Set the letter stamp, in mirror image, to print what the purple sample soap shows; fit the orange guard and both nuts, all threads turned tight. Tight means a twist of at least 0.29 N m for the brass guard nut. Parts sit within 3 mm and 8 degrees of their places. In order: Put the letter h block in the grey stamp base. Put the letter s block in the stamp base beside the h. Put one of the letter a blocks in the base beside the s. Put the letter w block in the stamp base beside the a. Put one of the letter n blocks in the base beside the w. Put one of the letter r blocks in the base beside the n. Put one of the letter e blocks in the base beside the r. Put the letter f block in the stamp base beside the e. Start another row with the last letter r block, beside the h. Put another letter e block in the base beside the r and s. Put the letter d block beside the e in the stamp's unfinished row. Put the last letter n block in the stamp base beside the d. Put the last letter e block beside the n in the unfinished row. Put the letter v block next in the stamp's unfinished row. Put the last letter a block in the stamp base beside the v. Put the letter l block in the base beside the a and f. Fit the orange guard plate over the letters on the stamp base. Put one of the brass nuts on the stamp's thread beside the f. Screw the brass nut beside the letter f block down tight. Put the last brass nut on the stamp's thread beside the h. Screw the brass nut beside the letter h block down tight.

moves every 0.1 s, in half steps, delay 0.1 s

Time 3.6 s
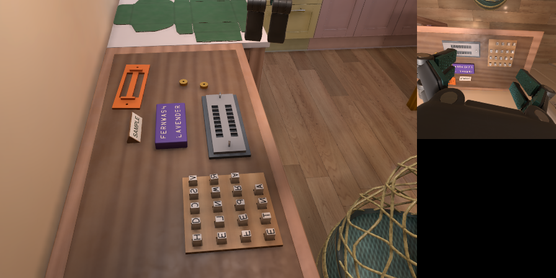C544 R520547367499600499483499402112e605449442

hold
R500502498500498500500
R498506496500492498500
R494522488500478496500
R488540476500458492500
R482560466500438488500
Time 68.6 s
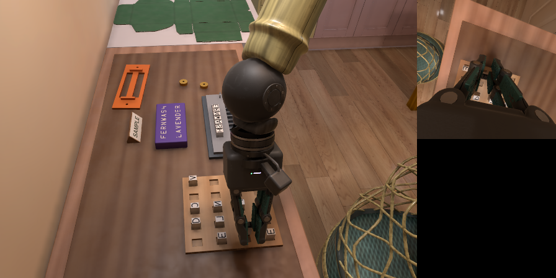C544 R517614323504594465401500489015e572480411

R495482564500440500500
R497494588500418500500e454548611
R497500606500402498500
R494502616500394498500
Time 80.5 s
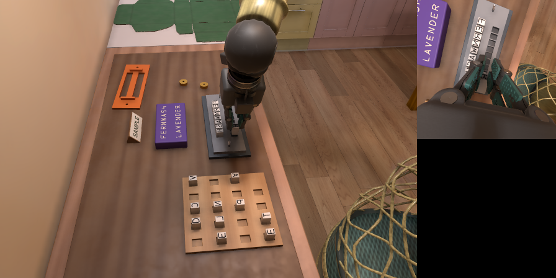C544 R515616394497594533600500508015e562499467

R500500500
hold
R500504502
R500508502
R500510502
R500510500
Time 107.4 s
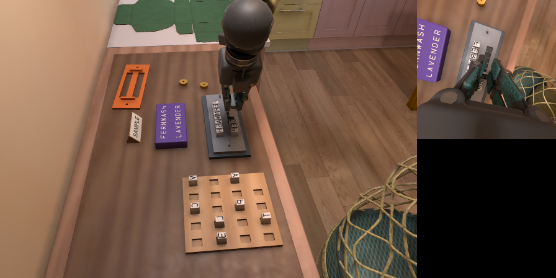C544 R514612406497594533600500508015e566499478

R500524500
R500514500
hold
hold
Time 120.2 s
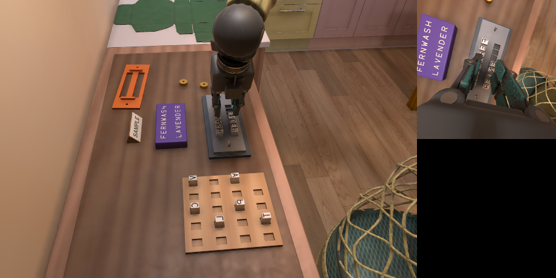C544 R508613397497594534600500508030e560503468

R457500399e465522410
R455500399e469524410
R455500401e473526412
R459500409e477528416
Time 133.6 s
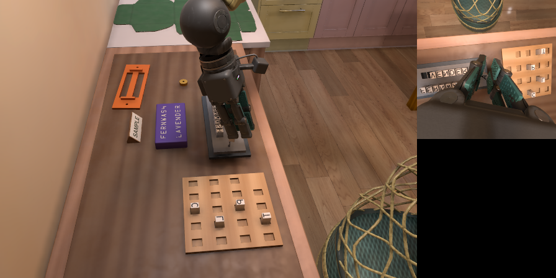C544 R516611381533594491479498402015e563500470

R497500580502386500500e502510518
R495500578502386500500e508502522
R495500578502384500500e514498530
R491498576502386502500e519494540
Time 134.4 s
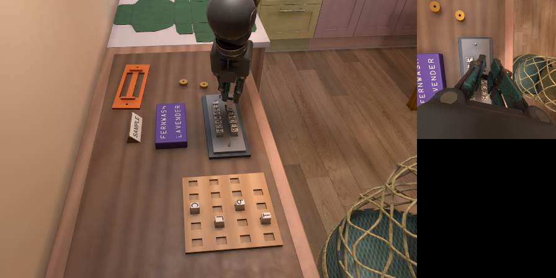C544 R514611414505594533599500485015e568502485

R498518512500476500500e504508514
R500526504e494514502
R500526500e492514498
R498516498
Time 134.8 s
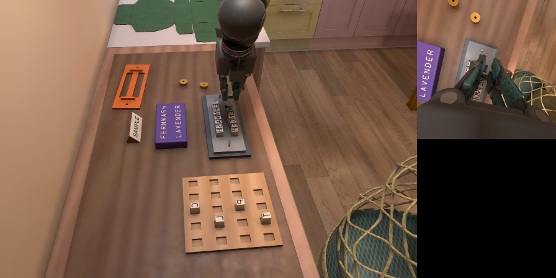C544 R513615418498594533600500508015e569504489

hold
hold
R502500500
hold
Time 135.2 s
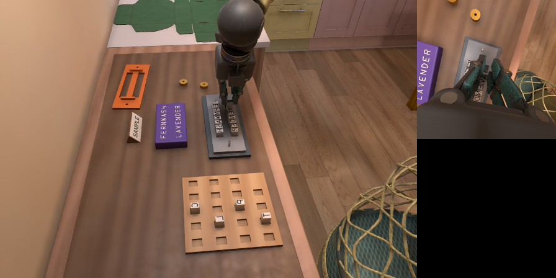C544 R513617417497594533600500507015e568505489

hold
R500504502500498502500
R500508504
R500510504
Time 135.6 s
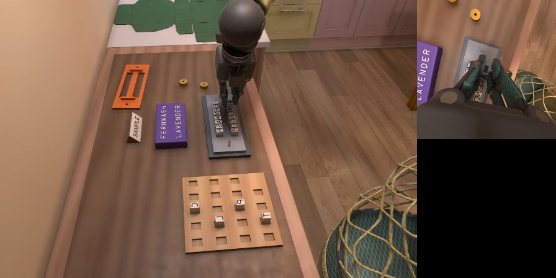C544 R513617418496594533600501508015e569505489

R500510500
R500510498
R500510500
hold
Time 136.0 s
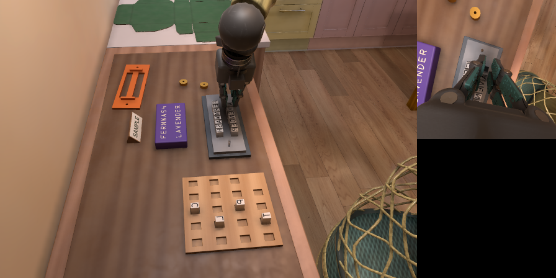C544 R513620418496594533600501508015e568505489

hold
hold
R502500500500500500510
R500500500500500500508
hold
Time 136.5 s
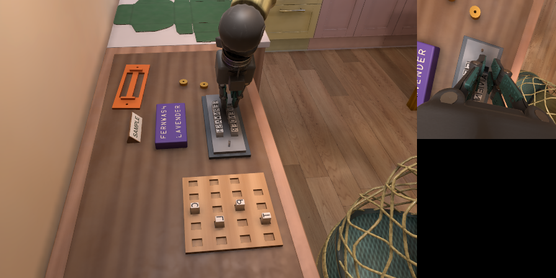C544 R513620418496594533600501508025e568506489

R500498498
R502496498
R500492500
R500482500e504496504
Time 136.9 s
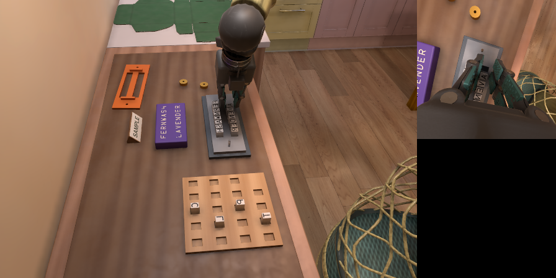C544 R513620418496594533600501508023e568505489

R500470498e508490504
R500468492500500500507e506486498
R498476482e498490486
R495488460e486494468
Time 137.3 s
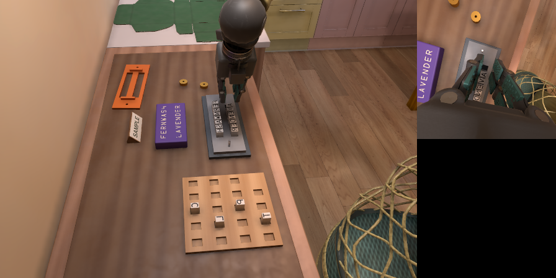C544 R513615417496594533600501508026e569503489

R493496432e473500446
R491498408e463504427
R489500396e461508415
R490500392e461510409
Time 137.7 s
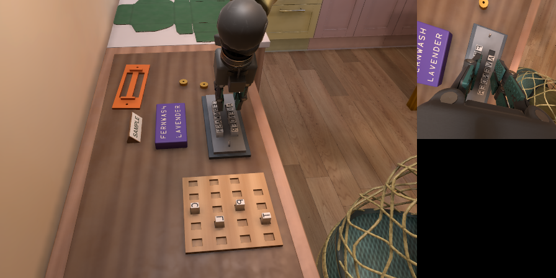C544 R512613401496594533600501508030e562503474

R490502392e465512410
R488500392500500500500e469514410
R489500392e471516408
R487500392e475516408
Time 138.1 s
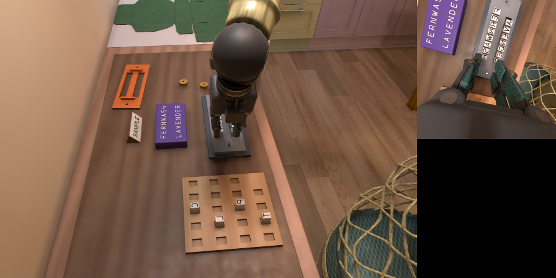C544 R509613378497594534600500508030e555506454

R489500392e479518408
R489500392e483522408
R487500392e487522406
R489502400e489524412
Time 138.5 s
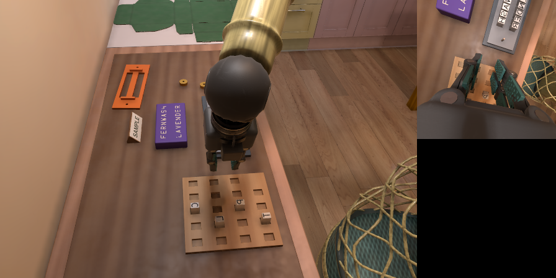C544 R507613354497594534600500508030e551511433

R491502414e493522424
R493506436e497518444
R497516462
R498518484
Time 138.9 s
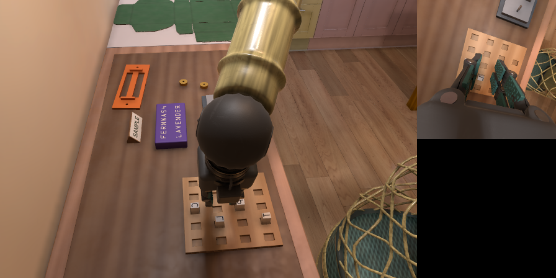C544 R505614338497594534600500508030e550515420

R500512496
hold
hold
R500500500
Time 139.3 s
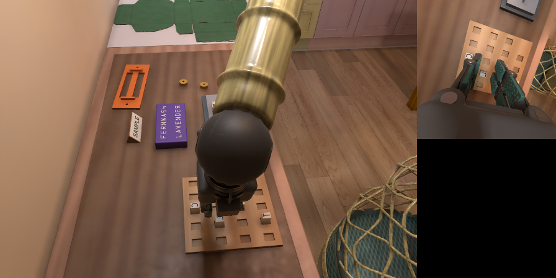C544 R505616337497594533600500508030e550516419

hold
hold
R500504500
R500508500
R500516500
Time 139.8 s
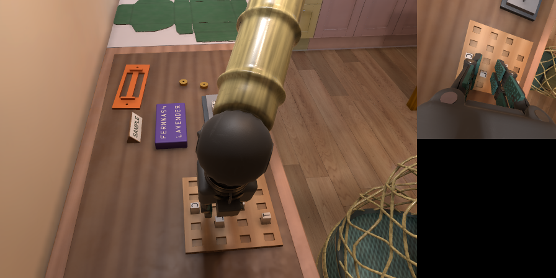C544 R505617337497594533600500508030e550517419

R500524500
R500522500
R500516500
Re496510502
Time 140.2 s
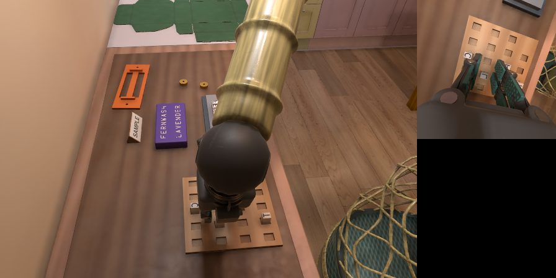C544 R504621337497594533600500508030e549518418

hold
R500500500
hold
R500500500500500500480
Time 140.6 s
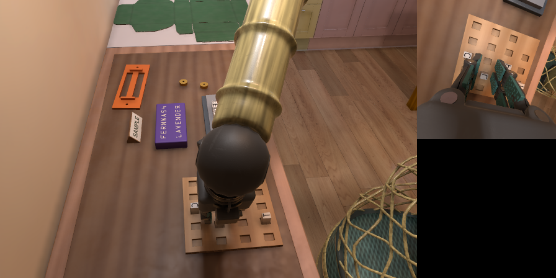C544 R504622337497594533600500508030e549519419

hold
hold
hold
R500496500
R500490500
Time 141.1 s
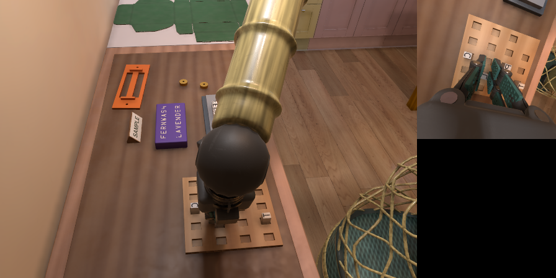C544 R504622337497594533600500508015e549519419

R502476500
R502458500
R502452510e508474516
R502458524e506476530
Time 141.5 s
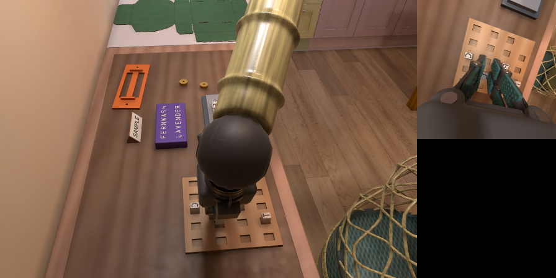C544 R505617337497594533600500508015e550516419

R503474548e505476548
R507488574e507476568
R511496594e509478584
R511498604e511480592
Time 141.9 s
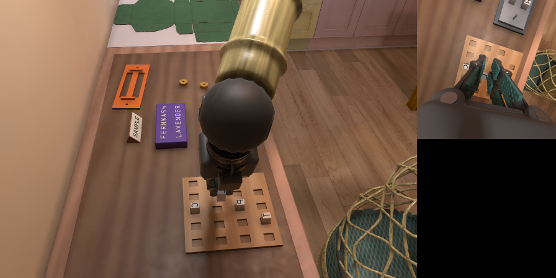C544 R506611349497594533600501508015e552509434

R511500608e515480594
R511500608e519482592
R510498608e523482592
R510498608e525484590
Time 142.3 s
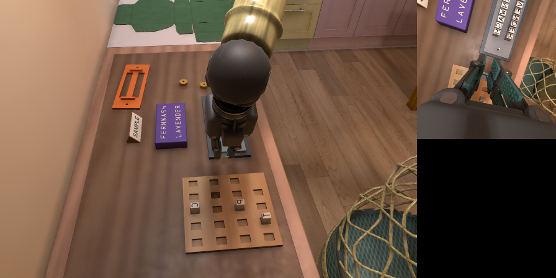C544 R508611369497594533600501508015e555506450

R512500608e527488590
R513500606e531490588
R511498606e535490586
R510498608e539492587
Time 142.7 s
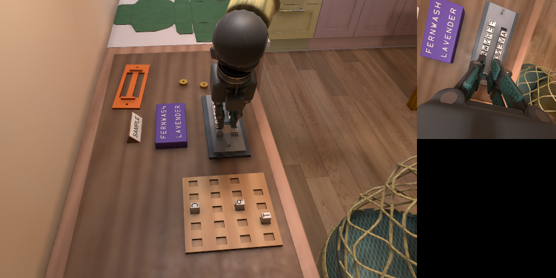C544 R510611393497594533600501508015e561503470

R511500602e539496581
R511500592e537498573
R507500572e529500554
R505506546
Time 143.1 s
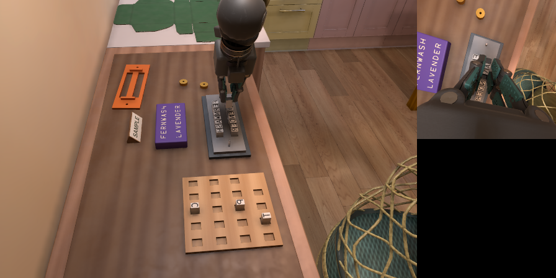C544 R512611415497594533600501508015e569502488

R502518522
R500526506
R500526500
R500518500
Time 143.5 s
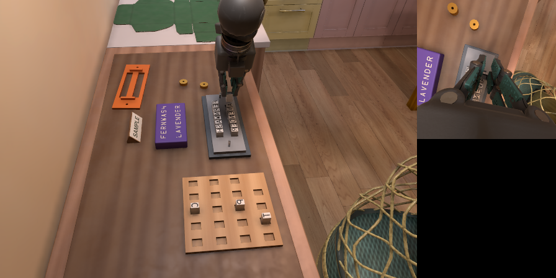C544 R513615421497594533600500508015e570504492

R500508500
hold
hold
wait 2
R500502498500502500500
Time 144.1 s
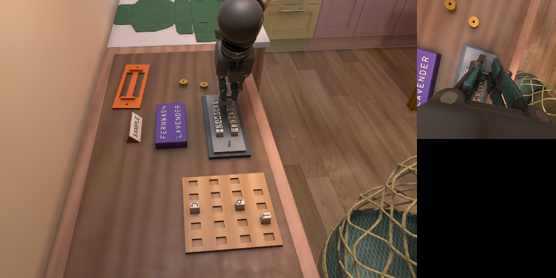C544 R513617422497594533600500508015e570504492

R500506498
R500508498
R500508500e496510504
R500508500
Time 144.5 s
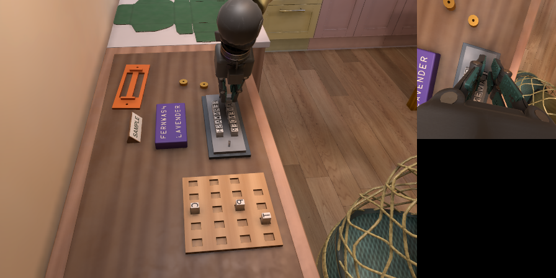C544 R513618421497594533600500507015e570505491

R500510500
R500508498
hold
hold
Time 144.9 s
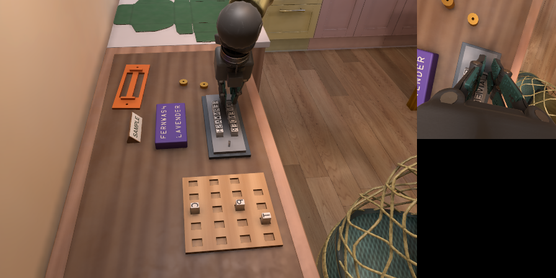C544 R513620421497594534600500507015e569506491

R500500500500500500510
R500500500500500500508
hold
hold
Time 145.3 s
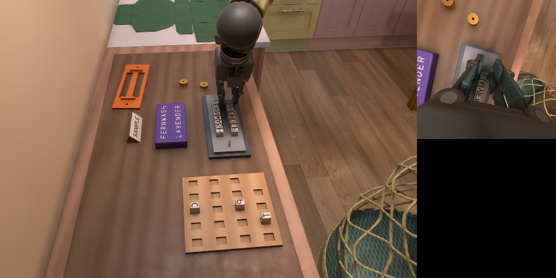C544 R513620421497594534600500507023e569506491

R500498498
R500494498
R500486500
R500474500
R500466500
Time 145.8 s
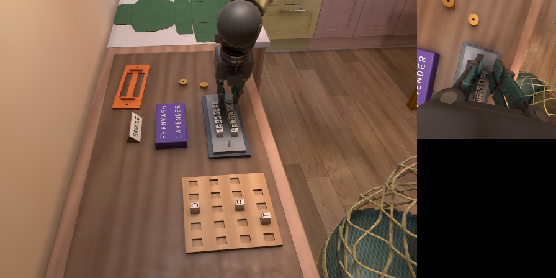C544 R513618421497594534600500507023e570505491

R494470502498500500500e510494510
R482482508496500500500
R458494517494502498500
R436500525492504498500e496524514
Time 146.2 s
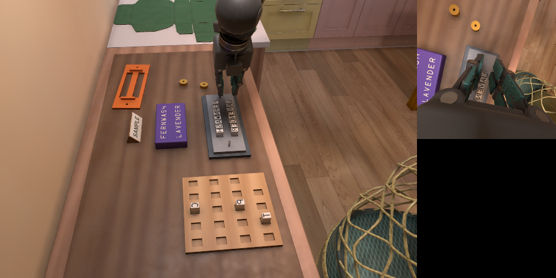C544 R510613423497595532600500507023e571504494

R418502531488504500500e494536520
R407502537486502500540e492540520
R401500539486502500540e488542514
R399502537486504502540e484542506
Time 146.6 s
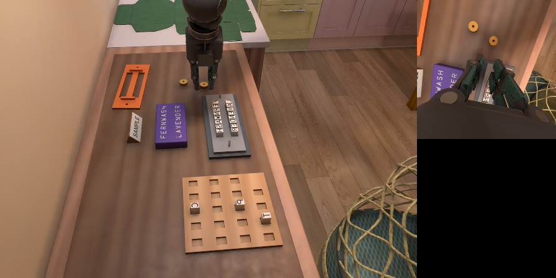C544 R494613429499597524600500505026e570510496

R399502537486504502540e482544502
R401500539484504502521
R401500539484504502500
R401500537486502502500e474546484
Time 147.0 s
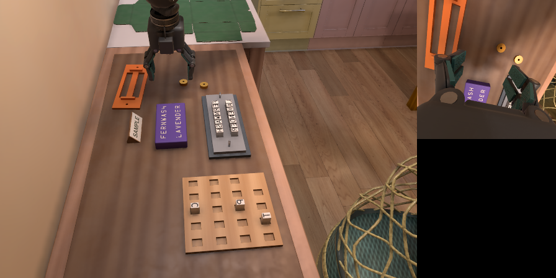C544 R473613437500599513600500502088e566520497

R404500533488502502500e470552478
R410504533488504502500
R430514527490502502500
R454524517494500502500
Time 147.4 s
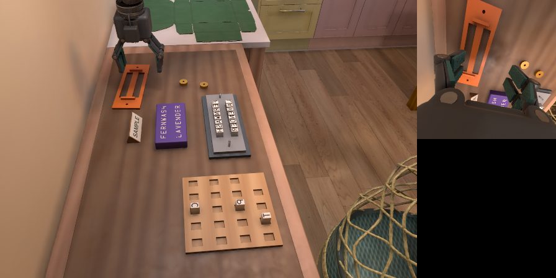C544 R451613446501600502600499499088e558533490

R476526508
R490526500498500502500
R498516498
hold
